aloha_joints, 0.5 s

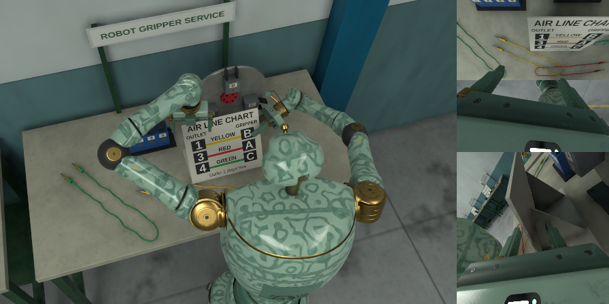R joints 81 15 -91 56 -53 84 -88, 502 48 151, -42 83 -36, 84 20 -51, 50. L joints 145 60 -110 117 164 -124 99, 376 279 365, 0 0 -100, 0 -100 0, 110. Torso joints 326. Base. Camera -507 252 1647, 52 -6 -85, -7 -100 3
[2.531, 1.042, -1.913, 2.042, 2.854, -2.156, 1.724, 1.00, 1.415, 0.258, -1.588, 0.978, -0.923, 1.464, -1.535, 0.45, 0.326, 0.000, 0.000, 0.000]

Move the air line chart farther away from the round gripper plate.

[2.531, 1.042, -1.913, 2.041, 2.854, -2.156, 1.724, 1.00, 1.415, 0.257, -1.588, 0.976, -0.924, 1.466, -1.534, 0.01, 0.326, 0.000, 0.000, 0.000]
